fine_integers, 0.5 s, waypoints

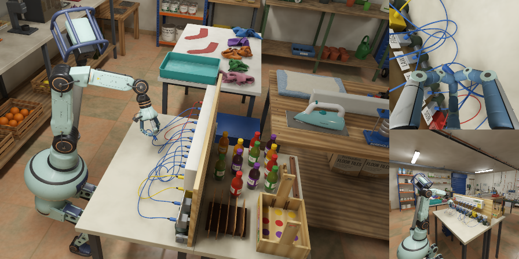R 451 26 151, 34 -29 -89, -53 72 -44, 1, tips 0 -7 129, 9 3 133, -8 3 133. Base. Camera 792 -1214 1165, -9 79 -60, 98 17 8
45051,2591,15061,-9233,26901,-5738,65,0,-683,12936,895,256,13346,-836,282,13339,0,0,0

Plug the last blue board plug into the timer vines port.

51538,9874,19563,-15497,21993,-5664,936,0,517,12136,-1405,-844,11146,1464,-818,11139,10,4,-3
